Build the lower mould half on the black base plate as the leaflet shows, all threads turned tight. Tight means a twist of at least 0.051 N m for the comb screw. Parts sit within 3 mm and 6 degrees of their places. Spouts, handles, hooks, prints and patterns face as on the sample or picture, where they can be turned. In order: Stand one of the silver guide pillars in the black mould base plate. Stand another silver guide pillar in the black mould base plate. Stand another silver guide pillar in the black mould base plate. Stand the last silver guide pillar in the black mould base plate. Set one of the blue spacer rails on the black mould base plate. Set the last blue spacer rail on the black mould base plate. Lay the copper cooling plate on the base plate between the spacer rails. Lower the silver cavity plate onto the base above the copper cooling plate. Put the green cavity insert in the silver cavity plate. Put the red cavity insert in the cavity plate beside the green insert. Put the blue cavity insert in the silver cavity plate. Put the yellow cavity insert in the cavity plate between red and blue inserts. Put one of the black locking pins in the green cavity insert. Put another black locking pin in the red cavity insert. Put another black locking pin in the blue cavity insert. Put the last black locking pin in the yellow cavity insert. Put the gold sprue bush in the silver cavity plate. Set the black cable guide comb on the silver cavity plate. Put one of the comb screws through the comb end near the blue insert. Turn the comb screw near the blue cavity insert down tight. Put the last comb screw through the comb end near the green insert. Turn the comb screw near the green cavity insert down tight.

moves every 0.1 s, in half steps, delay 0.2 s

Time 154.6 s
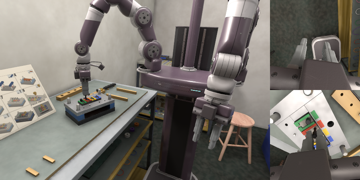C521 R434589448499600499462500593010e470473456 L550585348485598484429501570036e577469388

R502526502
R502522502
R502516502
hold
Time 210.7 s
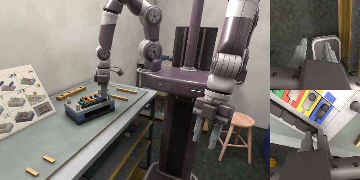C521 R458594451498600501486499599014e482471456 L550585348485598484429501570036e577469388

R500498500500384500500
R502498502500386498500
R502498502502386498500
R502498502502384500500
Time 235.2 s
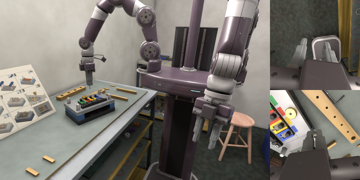C521 R433585471500600501446499584008e475472470 L549585349485598484429501570036e577469388

R513500390498428498500
R513502392498428498500
R512506400498434500500
R508506423498450500500
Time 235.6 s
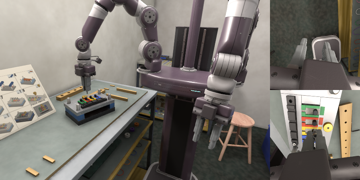C521 R435584447500600501410499544008e477472458 L550585348485598484429501570036e577469388

R507504448496466499500
R506502475496482499500
hold
hold
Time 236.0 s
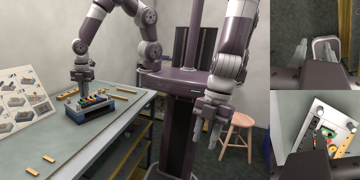C521 R437585432500600500401500512008e477473449 L550585348485598484429501570036e577469388

hold
R496504491502500502500
R491512483
R494516487
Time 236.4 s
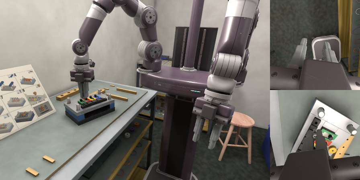C521 R437586431500600500401500511008e477474449 L550585349485598484429501570036e577469388

R497516496
R500518502
R502522502
R502522502
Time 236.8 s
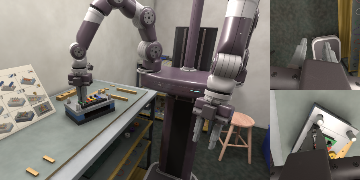C521 R435590429500600501401500511008e474476446 L549585348485598484429501570036e577469388

R502520500
R502510500
hold
hold
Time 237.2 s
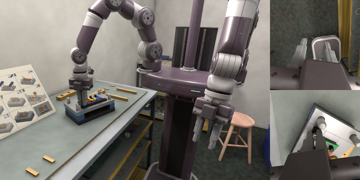C521 R435594429500600501401500511008e471479445 L550585349485598484429501570036e577469388

R502502500500524502500
R502502500500554502500
R502502500500578500500
R502502500500594500500
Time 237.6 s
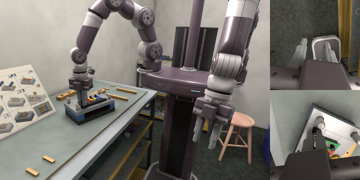C521 R435594429499600501403499524008e471480445 L550585349485598484429501570036e577469388

R500502500500600502500
R500502500500602502500
R500502500500602502500
R500502500500602502500
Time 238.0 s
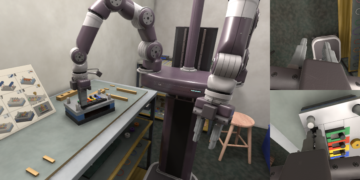C521 R435594429500600501441499581008e471480445 L550585349485598484429501570036e577469388

R498502500501602504500
R498502502501602504500
R498502502498602502500
R498502502498602502500
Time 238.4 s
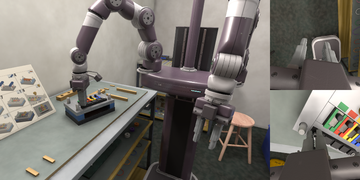C521 R435594429500600502514498599008e471480445 L550585348485598484429501570036e577469388

R498502502501602504500
R499502504500602502500
R501502504500602502500
R501502504500604502500
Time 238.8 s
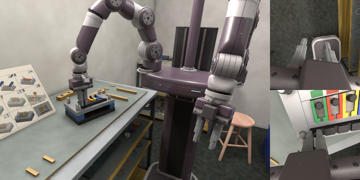C521 R435594429500600501579499562008e471480445 L550585348485598484429501570036e577469388

R501502504500604502500
R501502504502602502500
R501502504502602502500
R501502504500600502500
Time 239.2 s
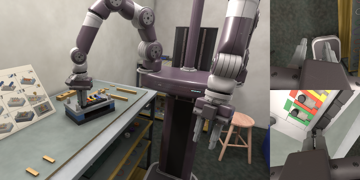C521 R435594428500600501599500489008e471480445 L550585348485598484429501570036e577469388

R503502504500584502500
R503502504500566502500
R503502504500538502500
hold
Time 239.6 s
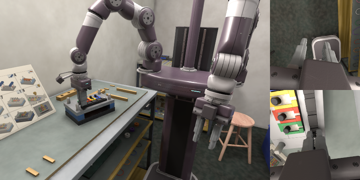C521 R435594429500600501571501429008e471480445 L550585348485598484429501570036e577469388

hold
R503500504500500500510
R503498504500496500506
R503498504500472500500
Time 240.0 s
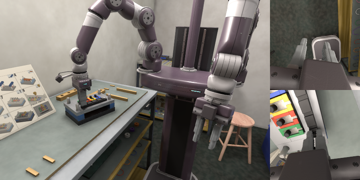C521 R435594429499600501563501422008e472480445 L550585348485598484429501570036e577469388

R502496502500440500500
R502496502500412500500
R502496502500394500500
R502498502500386498500
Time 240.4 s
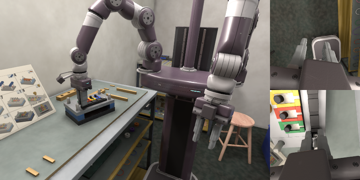C521 R435594429499600501584501445014e472480445 L550585349485598484429501570036e577469388

R502498502500384498500
R502498502500384498500
R502498500500384500500
R502498500500384500500
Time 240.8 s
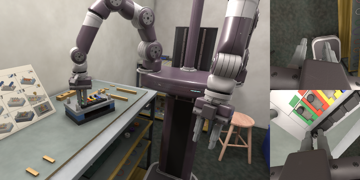C521 R435594429500600501596500528014e472479445 L550585348485598484429501570036e577469388

R504498501500384498500
R502498502500384498500
R502498502500384498500
R502498502500384498500
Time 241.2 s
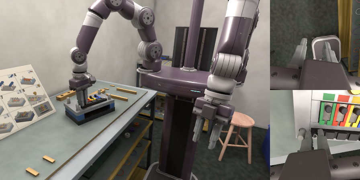C521 R435594429500600501539499592014e472479445 L550585348485598484429501570036e577469388

R502498502500384498500
R502498502500384500500
R502498500498384500500
R502498500500384498500
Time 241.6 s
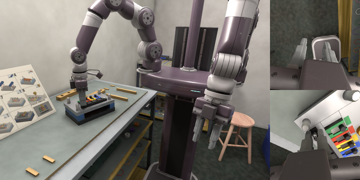C521 R435594429500600501454499589014e471479445 L550585348485598484429501570036e577469388

R502498502500384498500
R502498502500384498500
R502498502500384500500
R502498502500384500500
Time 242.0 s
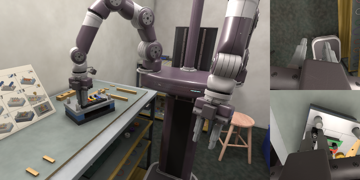C521 R435594429500600501402500520014e471479445 L550585348485598484429501570036e577469388

R502498502500384500500
R502498502498384498500
R502498500498384498500
R502498502500384500500
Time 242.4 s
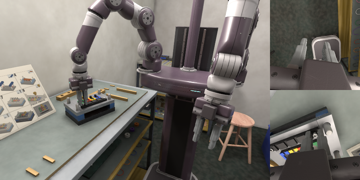C521 R435594429500600501422500437014e471479445 L550585348485598484429501570036e577469388

R502498502500386500500
R502498500500404500500
R502498500500426500486
R502498502500458500500
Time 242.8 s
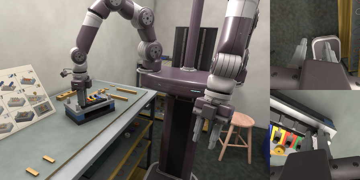C521 R435594429500600501496501400014e471479445 L550585348485598484429501570036e577469388

hold
hold
R502498502500506500500
R502498502500530500500
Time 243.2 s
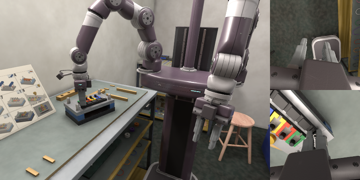C521 R435594429499600501523501403008e471479445 L550585348485598484429501570036e577469388

R502498502500558500500
R502498502500586500500
R502498502500606502500
R502498502500614502500
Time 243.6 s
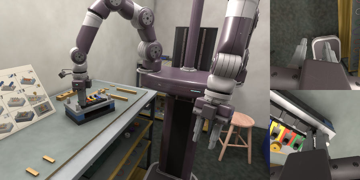C521 R435594429500600501491501400008e471479445 L550585348485598484429501570036e577469388

R502498502500616502500
R502498502500616502500
R502498502500616502500
R502498502500616502500
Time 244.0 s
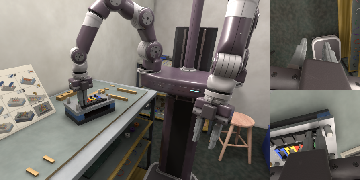C521 R435594429500600501418500442008e471479445 L550585348485598484429501570036e577469388

R502498502500616502500
R502498502500616502500
R500498502500616502500
R500498502500616502500
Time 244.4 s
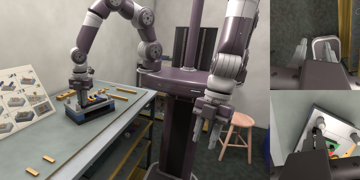C521 R435594429499600501404499527008e471479445 L550585348485598484429501570036e577469388

R500498502500616502500
R500498502500616502500
R500498502500616502500
R500498502500616502500
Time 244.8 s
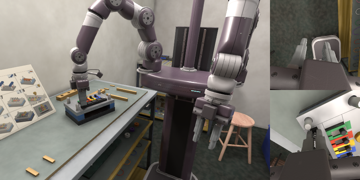C521 R435594429500600501460499591008e471479445 L550585348485598484429501570036e577469388

R500498502500616502500
R500498502500616502500
R500498502500616502500
R500498502500616502500
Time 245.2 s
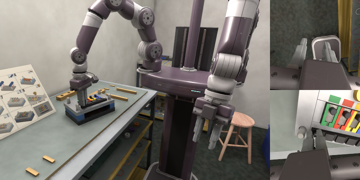C521 R435594429500600501545499589008e471479445 L550585348485598484429501570036e577469388

R500498502502616502500
R500498502502616502500
R500498502500616502500
R500498502500616502500
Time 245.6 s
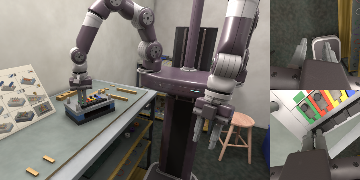C521 R435594429500600501598500522008e471480445 L550585348485598484429501570036e577469388

R501498504500612502500
R503498504500596502500
R502498502502576502500
R502498502502542502500
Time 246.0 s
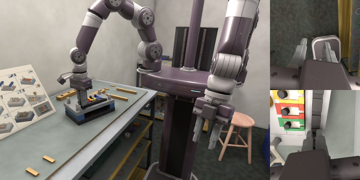C521 R435594429500600500581500441008e471480445 L550585348485598484429501570036e577469388

hold
R502498502500502500500
hold
hold
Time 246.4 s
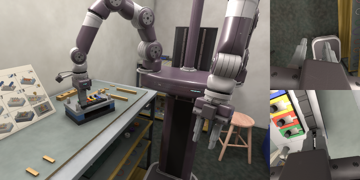C521 R435594429500600501562501422008e471480445 L550585349485598484429501570036e577469388

R502498502500500502510
R502498502500500502506
hold
R502498502
R502498502500494500500
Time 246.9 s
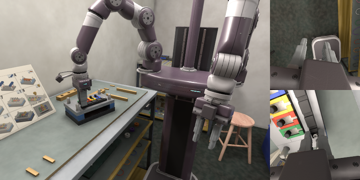C521 R435594429499600501562501421014e472479445 L550585349485598484429501570036e577469388

R502496502500470500500
R502496502500442498500
R502498502500414498500
R500498502500394500500
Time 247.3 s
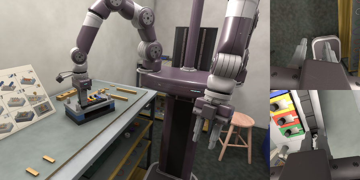C521 R435594429499600501569501428014e472479445 L550585348485598484429501570036e577469388

R502498500500384500500
R502498500500382498500
R502498502500384498500
R502498502498384498500
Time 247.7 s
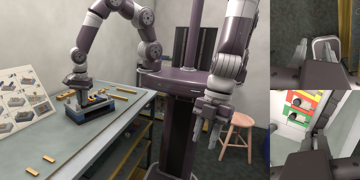C521 R435594429499600501600501495014e472479445 L550585349485598484429501570036e577469388

R502498502498384498500
R502498502500384498500
R502498502500384500500
R502498500500384500500
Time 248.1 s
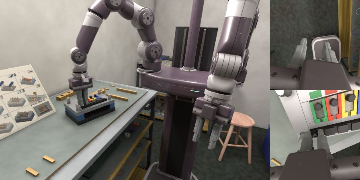C521 R435594429500600501567500574014e471479445 L550585348485598484429501570036e577469388

R502498500500384498500
R502498502500384498500
R502498502500384500500
R502496502500384500500
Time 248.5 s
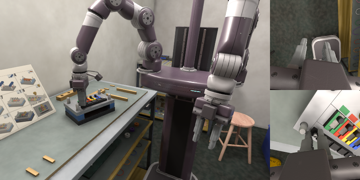C521 R435594429500600501485499599014e471479445 L550585348485598484429501570036e577469388

R502496502500384498500
R502498502500384498500
R502500502500384500500
R502498502500384500500
